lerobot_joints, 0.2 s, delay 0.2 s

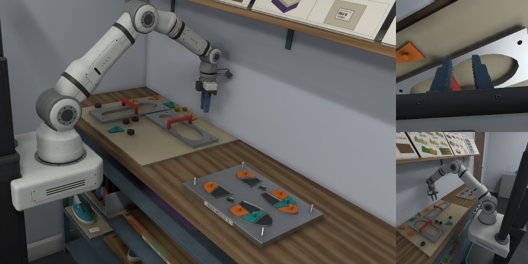R joints -2 42 80 0 59 22, 687 23 107, -1 0 -100, -34 -94 1, 28. Torso joints 508. Base. Camera -442 -1271 763, 59 69 -41, 78 -62 9
{"j1.pos": -2.1, "j2.pos": 41.5, "j3.pos": 80.1, "j4.pos": -0.2, "j5.pos": 58.8, "j6.pos": 21.8, "grip.pos": 26, "t1.pos": 507.7, "forward.pos": 0.0, "left.pos": 0.0, "turn_left.pos": 0.0}

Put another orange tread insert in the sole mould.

{"j1.pos": -11.3, "j2.pos": 48.8, "j3.pos": 70.9, "j4.pos": -0.1, "j5.pos": 60.3, "j6.pos": 25.1, "grip.pos": 26, "t1.pos": 507.7, "forward.pos": 0.0, "left.pos": 0.0, "turn_left.pos": 0.0}
